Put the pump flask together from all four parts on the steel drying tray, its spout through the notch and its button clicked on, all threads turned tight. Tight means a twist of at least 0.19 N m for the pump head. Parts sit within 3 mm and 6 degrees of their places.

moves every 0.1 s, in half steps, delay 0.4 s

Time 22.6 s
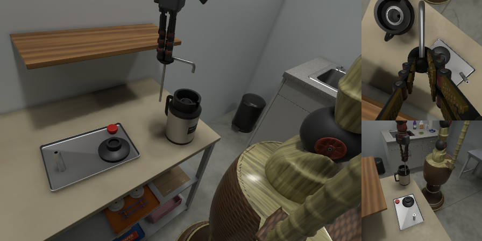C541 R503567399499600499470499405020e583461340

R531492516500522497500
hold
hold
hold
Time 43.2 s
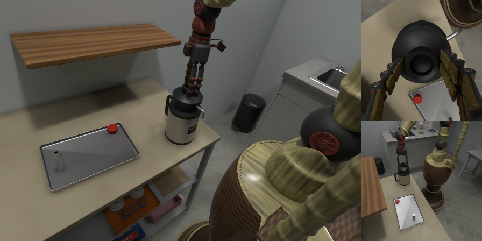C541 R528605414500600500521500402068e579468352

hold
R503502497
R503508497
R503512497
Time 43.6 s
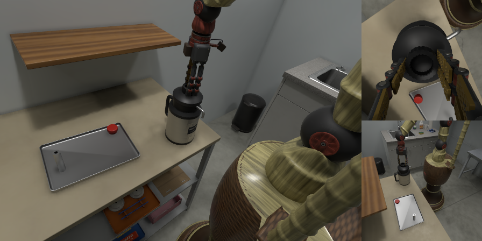C541 R528605414500600500520500402055e579468352

R503516497
hold
hold
R503518497
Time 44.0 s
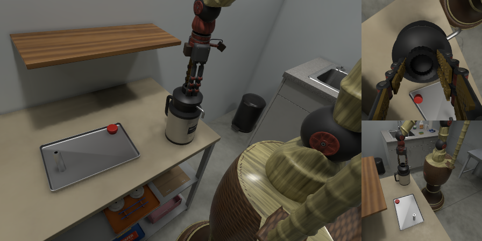C541 R528605414500600500520500402055e579468352

R503518497500514500500
R503518497498548501500
R503516497498578501500
R503516497498590501500
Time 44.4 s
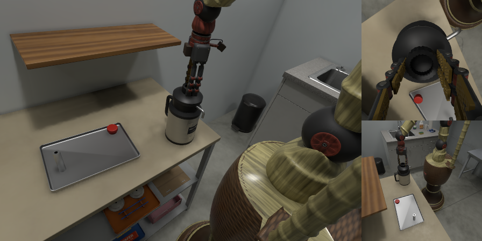C541 R528605414500600500520500402055e578468353

R503518497498592501500
R503516497498592501500
R503516497498592501500
R503516497498592501500
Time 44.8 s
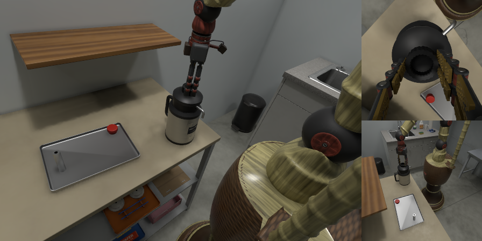C541 R528605414500600500492500400055e578468353

R503516497498592501500
R503518497500592503500
R503516497500592503500
R503516497498592501500
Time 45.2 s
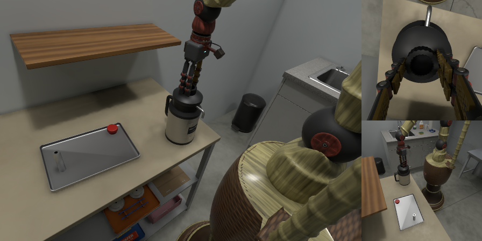C541 R528605414500600500435500424055e578468353

R503516497498592501500
R503516497498592501500
R503516497500592503500
R503516497500592503500
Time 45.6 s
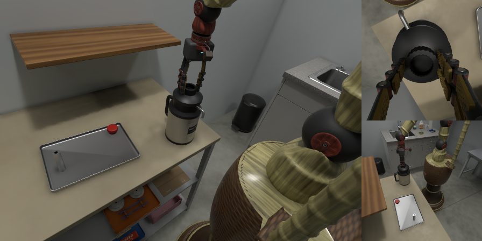C541 R528605414500600501403500477055e578468353

R503516497500592503500
R503516497500592503500
R503516497500592503500
R503516497500588503500
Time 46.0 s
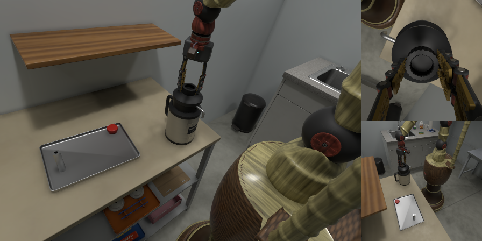C541 R528605414501600501408500539055e578468353

R503516497500574503500
R503516497498562501500
R503516497500550500500
R503516497500544500500
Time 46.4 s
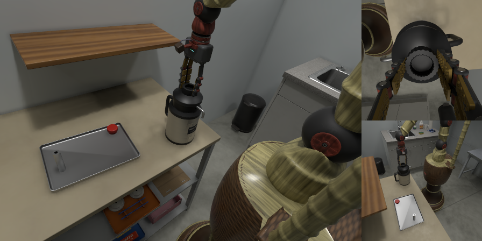C541 R528605414500600501442500581055e578468353

R503516497500540500500
R503516497500536500500
R503516497500526500500
R503498500500492500500
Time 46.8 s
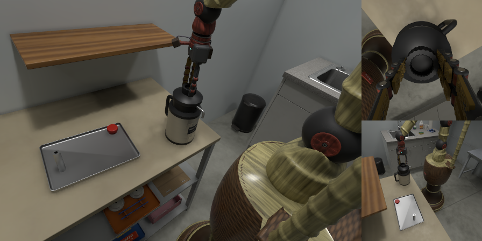C541 R528606414500600500491499600055e578468353

hold
hold
hold
hold
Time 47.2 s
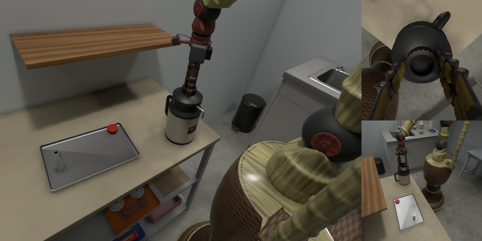C541 R528606414500600501513499599055e578468353

R503498497500500500513
hold
hold
hold
R502496499
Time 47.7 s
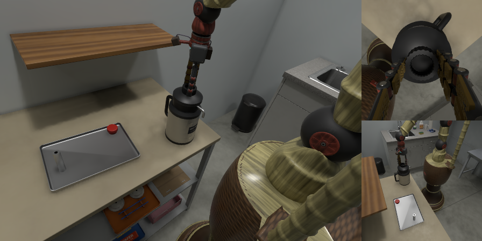C541 R528606414500600501506499600055e579468353

hold
hold
hold
R503464500
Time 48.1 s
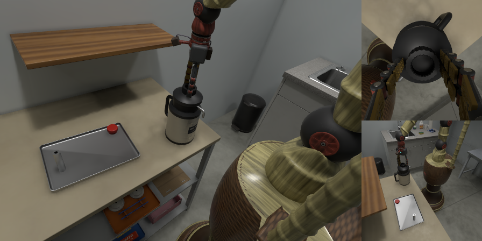C541 R528606414500600501506499600068e579468352

R496436498500500503500
R461440496499496511500
R424480490495492519500
R399526490493490524500
R391558491495490525500
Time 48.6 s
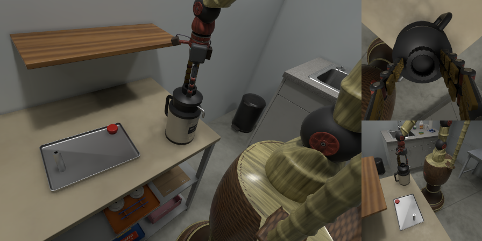C541 R528604414501600500506500600068e579468352

R396576490496490524500
R402580488498490523500
R406582487501490523500
R407584488501490523500
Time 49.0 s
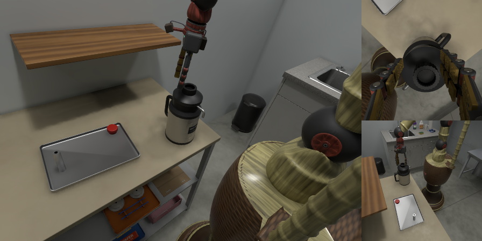C541 R515598413490599498502502600068e578467351

R406584489501490523500
R406584489498490523500
R406584489499492521500
R406584489501492523500
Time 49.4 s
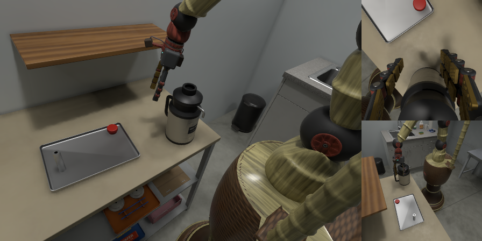C541 R494615411476597495494503600068e566475361

R406584489502492524500
R411582490501492523500
R434574492501494517500
R459560495502496512500
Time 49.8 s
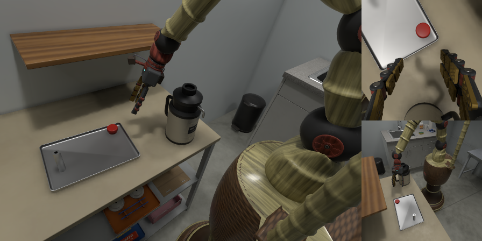C541 R475632409464593492487503599068e552488369

R483534498
hold
R503498500
hold
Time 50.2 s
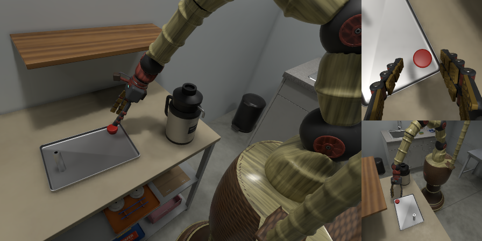C541 R457649407453588490481501598068e541505374

hold
hold
R500512497
R499524496
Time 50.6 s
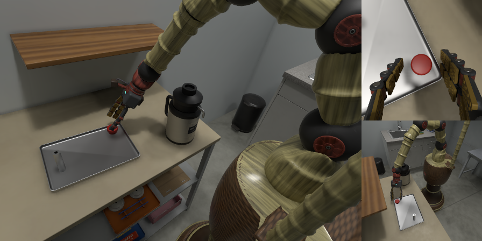C541 R454653407451587490480500598068e539510374

R499530496
R502524499
R503512500
hold
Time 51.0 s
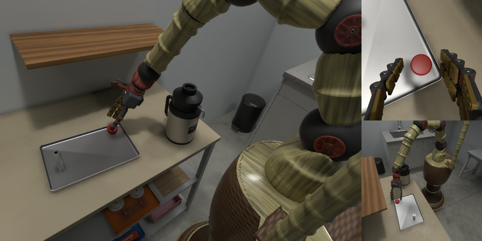C541 R454654407451586491480499598068e539510375

hold
hold
hold
R503498497500500500460
